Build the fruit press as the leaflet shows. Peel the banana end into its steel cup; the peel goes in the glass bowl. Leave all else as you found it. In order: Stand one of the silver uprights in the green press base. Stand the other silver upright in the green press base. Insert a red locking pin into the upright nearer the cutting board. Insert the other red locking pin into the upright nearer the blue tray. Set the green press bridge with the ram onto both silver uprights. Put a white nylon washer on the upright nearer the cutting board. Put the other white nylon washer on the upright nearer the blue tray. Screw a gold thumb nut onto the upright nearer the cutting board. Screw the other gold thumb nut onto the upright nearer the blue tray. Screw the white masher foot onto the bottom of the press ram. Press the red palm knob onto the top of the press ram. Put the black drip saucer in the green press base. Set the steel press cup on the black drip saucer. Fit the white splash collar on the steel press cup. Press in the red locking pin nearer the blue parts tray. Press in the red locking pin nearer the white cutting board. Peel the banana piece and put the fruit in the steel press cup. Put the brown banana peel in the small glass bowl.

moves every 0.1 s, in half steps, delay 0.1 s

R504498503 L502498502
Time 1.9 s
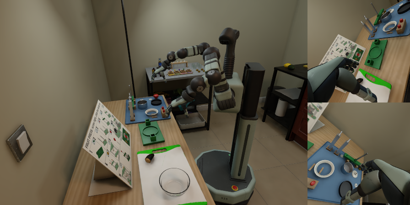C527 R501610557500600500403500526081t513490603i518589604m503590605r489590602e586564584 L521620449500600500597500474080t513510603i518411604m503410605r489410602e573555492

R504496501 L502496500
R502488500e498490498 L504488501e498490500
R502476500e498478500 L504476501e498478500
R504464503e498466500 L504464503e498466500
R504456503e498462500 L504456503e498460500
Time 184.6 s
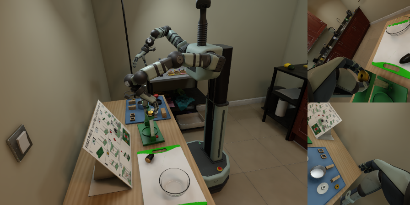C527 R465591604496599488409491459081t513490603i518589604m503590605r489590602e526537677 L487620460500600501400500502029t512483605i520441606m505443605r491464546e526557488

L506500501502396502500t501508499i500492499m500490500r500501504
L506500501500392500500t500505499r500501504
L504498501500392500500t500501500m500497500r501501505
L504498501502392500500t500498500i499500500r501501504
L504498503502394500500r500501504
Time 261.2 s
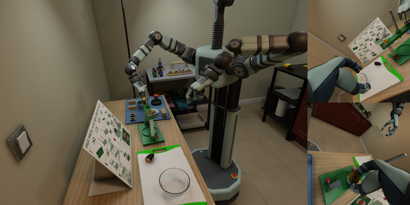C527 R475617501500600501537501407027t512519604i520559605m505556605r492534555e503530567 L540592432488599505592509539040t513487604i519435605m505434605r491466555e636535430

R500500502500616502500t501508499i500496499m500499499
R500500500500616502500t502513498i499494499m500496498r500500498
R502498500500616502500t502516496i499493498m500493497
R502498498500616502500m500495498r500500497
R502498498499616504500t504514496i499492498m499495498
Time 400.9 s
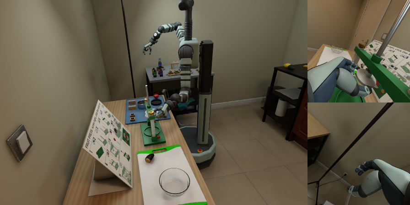C527 R475592724492599491400492499040t512513604i520566605m506566605r492534555e560535765 L487636482408531475475502597034t511494604i512430606m505463558r492466552e549646581

L495496509498442500500m500500497r500500498
L495498509500442500500r500500498
L495500505500456498500
L496500501500470498500t505483499m500500498r500499498e451486515
L496500499498476498500
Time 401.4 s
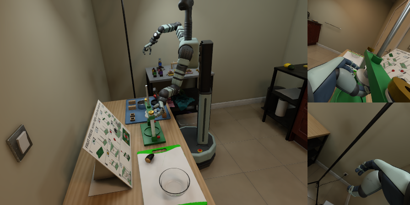C527 R475592724492599491400492499040t512513604i520566605m506566605r492534555e560535765 L487635483425530441438502579033t510493604i512431605m505463555r492466549e531644594

L496500499498478498500
L494500497500480498500t506483499m500499499r500499499
L494500497500482498500
L495500495498486498500
L500500498500502500500
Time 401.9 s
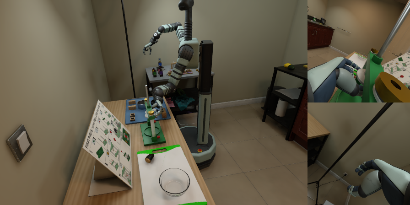C527 R475592724492599491400492499040t512513604i520566605m506566605r492534555e560535765 L487635484436531430427502568033t510493604i513431605m505463553r492464548e523641596

L503500496
hold
hold
hold
Lt505487499i501512499r500499499
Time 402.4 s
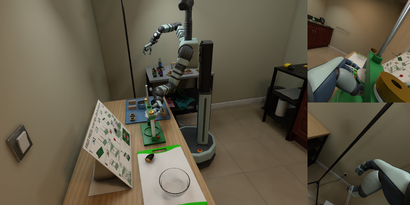C527 R475592724492599491400492499040t512513604i520566605m506566605r492534555e561535765 L487635484433531432429501570033t511492605i513431605m505462553r492464547e524641597

L501500496500500500500t502495500i500505500
L501500496500502500500t500501500i500499500r500501500
L501500494500504500500r500501501
L498502490500508500500t500501500
L496504487500514500500i500499500
L500502486498530502500t501501500i500498500
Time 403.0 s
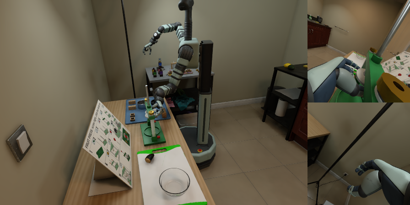C527 R475592724492599491400492499040t512513604i520566605m506566605r492534555e561535765 L486636483429531436433501574038t510496604i513428605m505462553r492465548e527642595

L504500484498548502500t501504500i500494500m500500502r500500501
L508498487498556500500t502506500i500494500m500500505r500501504
L510498489500558500500t502505500m500501506r500501505
L508500489500560500500i500499500m500501506r500501505
L505500491500556500500t501499500m500500504r500501504
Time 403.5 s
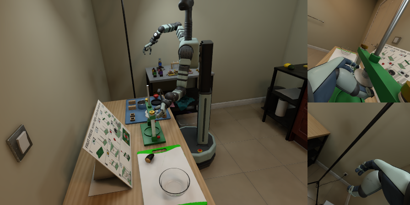C527 R475592724492599491400492499040t512513604i520566605m506566605r492534555e561535765 L487636481409531474474502596047t513502604i513421605m505463559r492466553e547646581

L503500496500538500500t500498500m500500503
hold
hold
Lm500500501
Lm500500501
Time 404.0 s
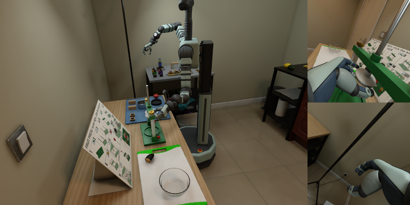C527 R475592724492599491400492499040t512513604i520566605m506566605r492534555e560535765 L487636481406532490490502599045t513500604i513422605m505463562r492467555e552644573

Lm500500501
hold
L501496504
L501494504
hold
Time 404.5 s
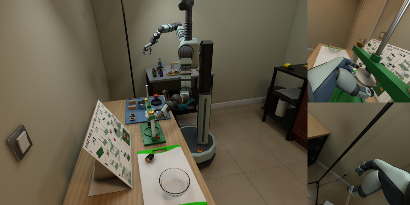C527 R475592724492599491400492499040t512513604i520566605m506566605r492534555e560535765 L487636481406532490490502599045t513500604i513422605m505463563r492467555e552644574

Lm501500501
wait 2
Lt500496500i500503500m499500500
Lt500495500i500505500
Lt500495500
Lt500495500i500504500
Lt500496500i500505500
Lt500501500i500501500
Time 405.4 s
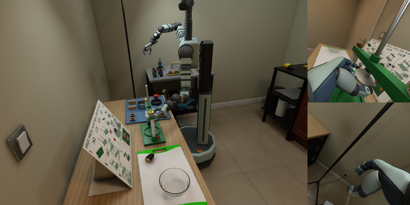C527 R475592724492599491400492499040t512513604i520566605m506566605r492534555e560535765 L487636481406531490490502599036t513495604i513427605m505463562r492467555e552644574

Lt501488500i501512500m500500498r500500499
Lt502474497i502525497m501500497r500500498
Lt502464492i503534492r500500497
Lm500500497
Lt503465492i504535491m500500497r500500498
Lr500500498
Lm500500497r500500498
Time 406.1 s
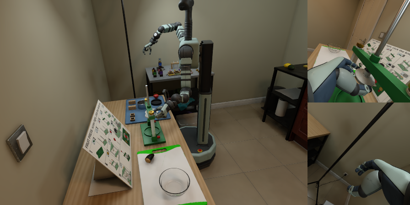C527 R475592724492599491400492499040t512513604i520566605m506566605r492534555e560535765 L487636481406532490490502599034t513492605i514429606m505463556r492467550e553644574

hold
L500498500500500502500t502465491m500500497r500500498
hold
hold
L500498502500492500500m500499498r500499499
L499498504500484500500
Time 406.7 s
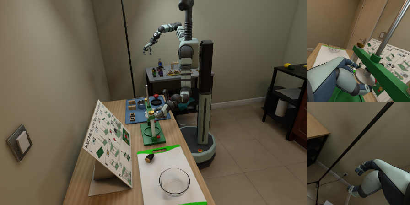C527 R475592724492599491400492499040t512513604i520566605m506566605r492534555e560535765 L487636481406531488488501599034t513492605i514429606m505463554r492466549e552644575

L499498504500480500500
L499498504498480500500
L499500504498484500500t504465492r500499499
L498500502498488500500
L498500500500492500500e494502511
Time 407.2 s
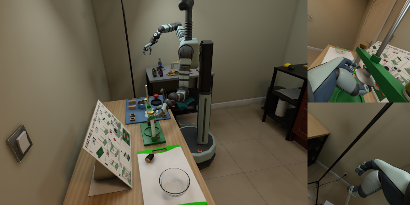C527 R475592724492599491400492499040t512513604i520566605m506566605r492534555e560535765 L487635482408531476475502597033t512491604i515429606m505462553r492465547e547646582

L498500500500492500500e497502510
L498500500500492500500
L498500502500492500500
L498500502500492500500
L498500500498492500500t506466492r500499499
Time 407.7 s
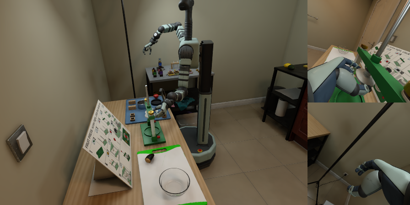C527 R475592724492599491400492499040t512513604i520566605m506566605r492534555e560535765 L487635482410531471470501595033t512491604i515429606m505462553r492465547e546646584

L498500500498492500500
L498500500500490500500
L498500500500490500500
L498500502500490500500
L496500501500488500500
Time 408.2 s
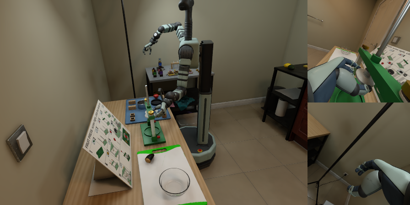C527 R475592724492599491400492499040t512513604i520566605m506566605r492534555e560535765 L487635482412531465464502593033t512491604i515429606m505462553r492464546e544646586

L496500501500482500500
L502500498500504500500
Lt508466491
hold
hold
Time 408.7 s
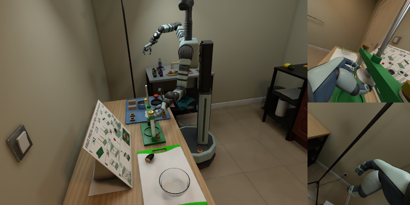C527 R475592724492599491400492499040t512513604i520566605m506566605r492534555e560535765 L487635482412531465464502593032t513491605i515430606m505462553r492464546e544647587

hold
L498500500500492500500
L498500502500488500500
L498500502502484500500
L496500501502484500500
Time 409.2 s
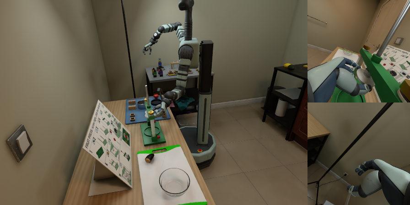C527 R475592724492599491400492499040t512513604i520566605m506566605r492534555e560535765 L487635483414531460458502591032t513491604i515430606m505462553r492464546e541646589

L495500503500484500500
L496500501500484500500
Lt508472494i500528493r500500501
Lt509478496i499522495m500500501
L494502497t509484498i498516497m500500502r500501502
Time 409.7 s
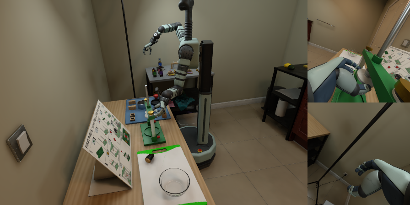C527 R475592724492599491400492499040t512513604i520566605m506566605r492534555e560535765 L487635483418531452450502587031t512490604i513431605m505462553r492464547e537646592

Lt508490500i499510499m500500503r500501502
L500500498500500500500t505495500i499505500m500501503r500501503
Lm500501503r500501503
L500502498m500501503
Lr500501502
hold
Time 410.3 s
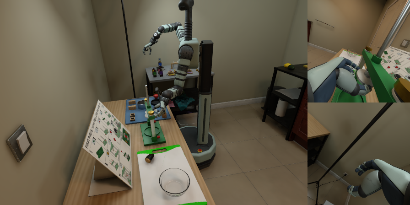C527 R475592724492599491400492499040t512513604i520566605m506566605r492534555e560535765 L488635483418531452451503587032t513491604i512430605m505464558r492466551e538646592

L502500498500500500500
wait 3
Lt502496500i500504500m500500501
Lt501499500i500501500m500500501
Lt500501500i500499500m500500499
Lm500500499
Lt500501500i500499500
Li500499500
Lt501503500i500497500
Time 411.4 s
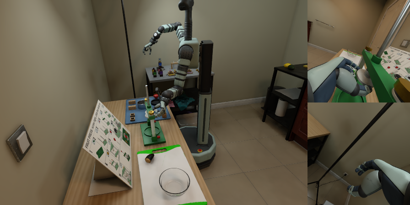C527 R475592724492599491400492499040t512513604i520566605m506566605r492534555e560535765 L488635483418531452451503587035t513493604i512428605m505464558r492466552e538646592

Lt500508500i500493500m500500502r500500501
Lt500509500i500493500m500500503r500500502
Lt500505500i501495500m500500503r500500503
Lm500500502
hold
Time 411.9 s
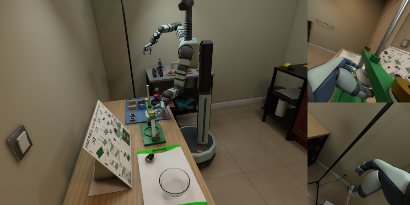C527 R475592724492599491400492499040t512513604i520566605m506566605r492534555e560535765 L488635483418531452451503587046t513501604i513420605m505464562r492466555e538646592

Lm500500501
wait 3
L504500503
L515500510502496502500
L528500516
L537498522
L543492525
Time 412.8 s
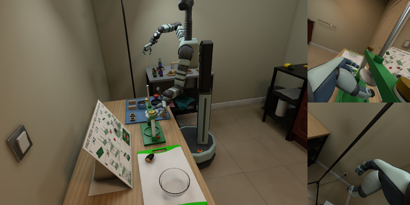C527 R475592724492599491400492499040t512513604i520566605m506566605r492534555e560535765 L493635487418531451449502586046t513501604i513420605m505464562r492466555e540647596

L545476525
L545458523
L539450520
L532452517
L519470509
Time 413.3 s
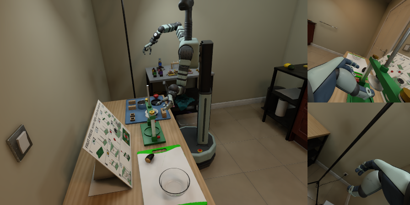C527 R475592724492599491400492499040t512513604i520566605m506566605r492534555e560535765 L502626492418531451449502586046t513501604i513420605m505464562r492466555e545648599

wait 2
L502500498
hold
Lt500501500i501498500m500500504
Lt500504500i503495500m499495519
Lt500507500i505493500m499479536
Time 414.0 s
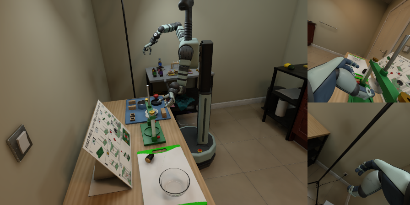C527 R475592724492599491400492499040t512513604i520566605m506566605r492534555e560535765 L503624493418531451449502586049t513503604i514418606m505464568r492466555e545648599

Lt500508499i506493499m500459537
Lm501456524
Lm501467507
Lm501482501
Lm500491499
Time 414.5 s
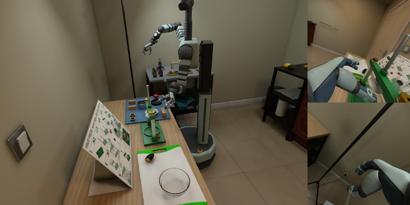C527 R475592724492599491400492499040t512513604i520566605m506566605r492534555e560535765 L503624493418531451449502586080t513510603i520411604m505414605r492466555e545648599

Lm500496500 B499500500
B491501504
B477502510
B460503517
B449503522
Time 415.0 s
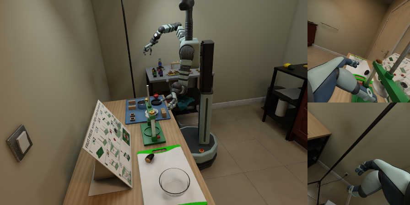C527 R482592718493599491400493496040t512513604i520566605m506566605r492534555e566536763 L518624488420531448446502584080t513511603i520411604m505410605r492466555e555648596

B444504524
B445504523
B453503520
B467502515
B485501507
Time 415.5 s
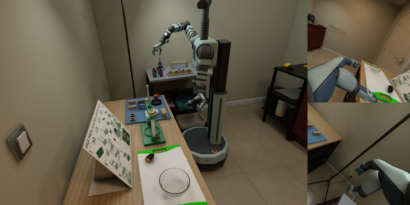C527 R503591706492599491401491489040t512513604i520566605m506566605r492534555e582535756 L554624478424530443441501581080t513511603i520411604m505410605r492466555e584648589

hold
hold
L496500501
hold
hold
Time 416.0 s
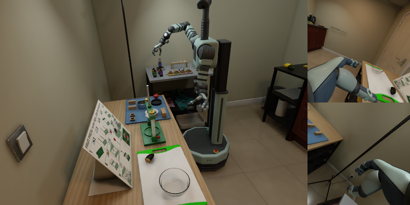C527 R501592706493599490401492489040t512513604i520566605m506566605r492534555e582535756 L552624479424531443441502580080t513511603i520411604m505410605r492466555e584648589

hold
hold
hold
hold
hold
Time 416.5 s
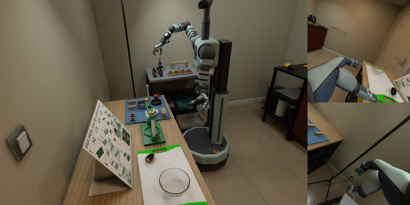C527 R501592706493599490401492489040t512513604i520566605m506566605r492534555e582535756 L553624479424531443441502580080t513511603i520411604m505410605r492466555e585648589

Le488498502
Le458492510
Le431484516
Le421478514
L498500500e422474510
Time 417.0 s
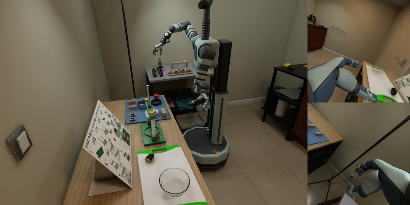C527 R502592706493599490401492489040t512513604i520566605m506566605r492534555e582535756 L553624479424531443440502580080t513511603i520411604m505410605r492466555e573645591

Le422470506
Le423466502
Le425462499
L502498500e428456495
L499504496503500507500t500498501i500503501m500503500e439458489
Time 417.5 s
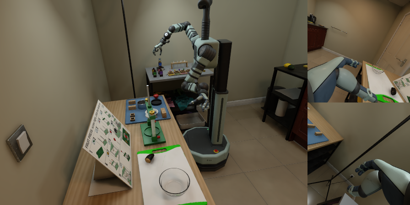C527 R502592706493599490401492489040t512513604i520566605m506566605r492534555e583536756 L553624479424531443440502580080t513511603i520411604m505410605r492466555e554636591

L495522481513496522500t500494501i500506501m500506500e459468480
L493538467523494538500t500491501i500509501m500509500e474478470
L490548458529492549500t500489501i500510500m500511500e478480460
L487552455534490554500t500496501i500501500m500502500
L484548461534490556500t500505500i500499500m500500499
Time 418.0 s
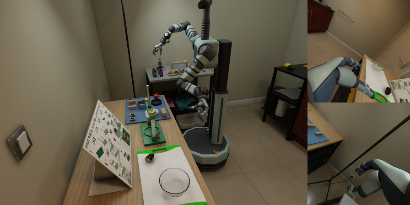C527 R502592706493599490401492489040t512513604i520566605m506566605r492534555e583536756 L550634469419513442442461572067t513500606i520421606m505420605r492466555e546629583

L480540471532490557500t500504499i500501500m500502500
L476528484529488559500t500500499m500505500
L473516494529488559500i500503499
L471510504529488559500t499496500i500502500
L471506508527488559500t499496500
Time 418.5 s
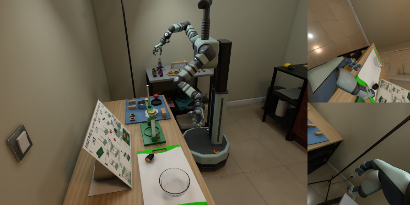C527 R502592706493599490401492489040t512513604i520566605m506566605r492534555e583535756 L544639466425489435465423554065t513501605i520424605m505424605r492466555e538619575

L466504511527486559500
L468502513528486557500t500499500i500501500m500501500
L466502521530484557500t501486500i500508500m500508499r500500499
L466500527530482557500t500500499i501500500m500499500r500500501
L466500535530480557500t500501499i500498500m500498500
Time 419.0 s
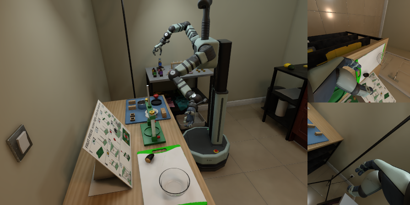C527 R502592706493599490401492489040t512513604i520566605m506566605r492534555e583535756 L535640470446472421506405530050t513492605i520428606m505429605r492466555e529604575

L465498541530480555500r500500501e470422510
L467496546530478553500t500502500
L466496547530478553500
L466496551532478553500
L464496553535478552500
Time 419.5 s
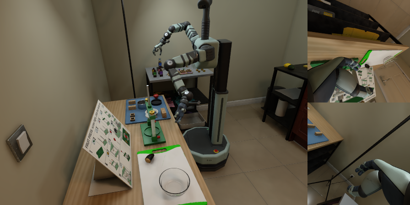C527 R502592706493599490401492489040t512513604i520566605m506566605r492534555e583535756 L527640481477477406549413510060t513497604i520424606m505425605r492466556e523584577

L465494559535476552500
L463494569537474550500
L462492579537474546500
L462492589540476543500
L461492599542476541500
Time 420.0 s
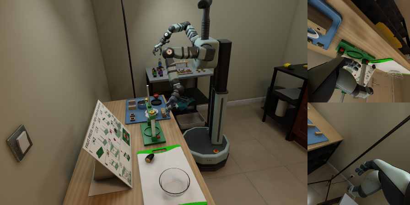C527 R502592706493599490401492489040t512513604i520566605m506566605r492534555e583535756 L517640500504505400581441500060t513497604i520424606m505425605r492466556e522563584

L460492603545476539500
L462492603545476539500
L464494604543476537500e524434518
L466496604543476535500e524444514
L470498605542478531500
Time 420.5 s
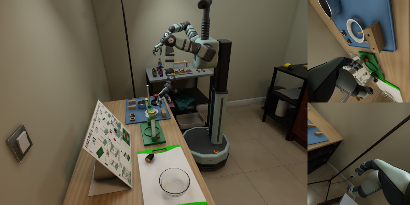C527 R502592706493599490401492489040t512513604i520566605m506566605r492534555e583535756 L507640527516546413596472503060t513497604i520424606m505425605r492466556e528543590

L474502605542480529500
L478506606540480526500
L480508604541482522500
L484510605539484520500
L488512603538484516500
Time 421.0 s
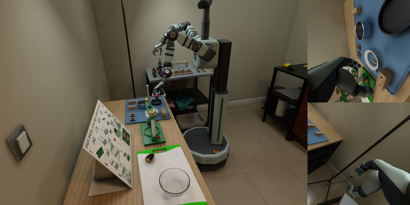C527 R502592706493599490401492489040t512513604i520566605m506566605r492534555e583535756 L500642556515577438599491513060t513497604i520424606m505425605r492466556e532535595

L490514604538486514500
L490514606538488514500
L492516606536488514500
L492516604536488514500
L492518604536488514500
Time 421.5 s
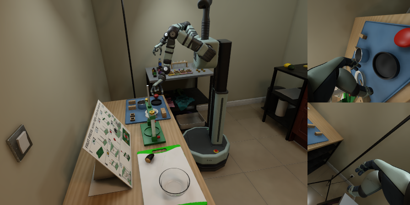C527 R502592706493599490401492489040t512513604i520566605m506566605r492534555e583535756 L497647585510594469597498524060t513497604i520424606m505425605r492466556e534534600

L492518604536488514500
L493516602537488512500e488522502
L494514594535490511500e486524498
L495512570527492510500
L501508536
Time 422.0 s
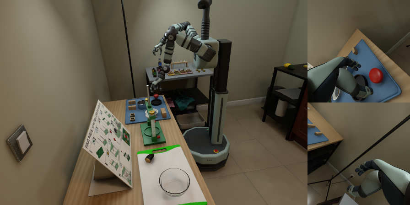C527 R502592706493599490401492489040t512513604i520566605m506566605r492534555e583535756 L494651611501600498594500533060t513497604i520424606m505425605r492466556e531539602

L500500510
L502498498502500500500
hold
hold
hold
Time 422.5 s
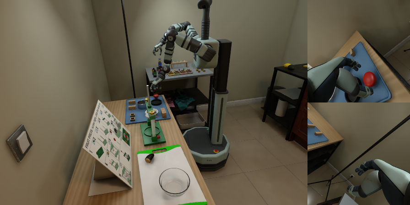C527 R502592706493599490401492489040t512513604i520566605m506566605r492534555e583535756 L494652612500600500594500534060t513497604i520424606m505425605r492466556e531539602

hold
L501500496
L499500494
hold
hold
hold
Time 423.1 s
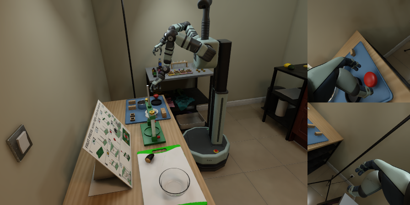C527 R502592706493599490401492489040t512513604i520566605m506566605r492534555e583535756 L493652612500600500594500534060t513497604i520424606m505425605r492466556e531539602

L504498501
L504500501498500500500
L504500501
hold
hold
hold
